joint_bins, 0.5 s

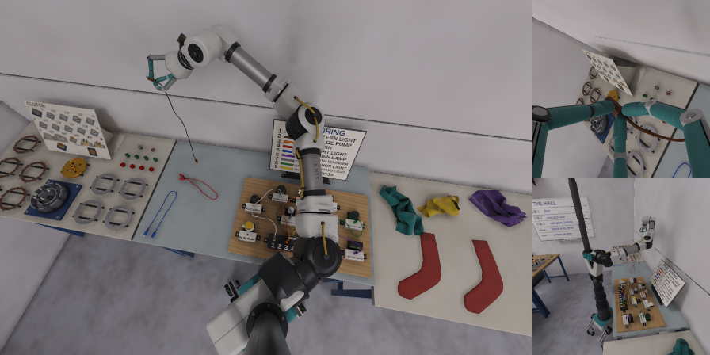R joints 107 37 -79 60 -79 60 -10, 809 -115 575, 68 46 -57, -47 -32 -82, 9, tips 0 -16 200, 7 3 199, -8 3 199. Torso joints 447. Base. Camera 34 -46 1101, 38 -27 -89, -59 -81 0

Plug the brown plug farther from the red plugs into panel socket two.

128 128 128 128 128 128 128 0 128 128 128 128 128 128 128 128 128 128 128 128 128
